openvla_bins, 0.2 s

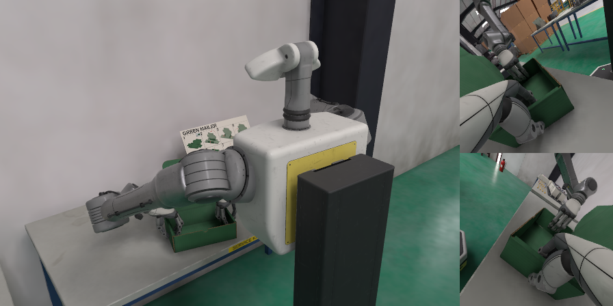R -6 283 1634, 3 92 39, -92 18 -35, 5, tips 17 39 134, 26 60 136, 6 60 135, -11 59 131. L -232 320 1557, 12 90 41, -93 24 -27, 19, tips 17 -37 132, 25 -72 135, 7 -73 135, -11 -72 131. Base. Camera 1726, -3 -92 -39

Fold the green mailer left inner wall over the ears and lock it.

128 128 128 128 128 128 0 128 128 128 128 128 128 128 128 128 128 128 128 129 127 128 128 128 128 9 128 126 127 127 129 127 128 129 128 128 128 128 128 128 128
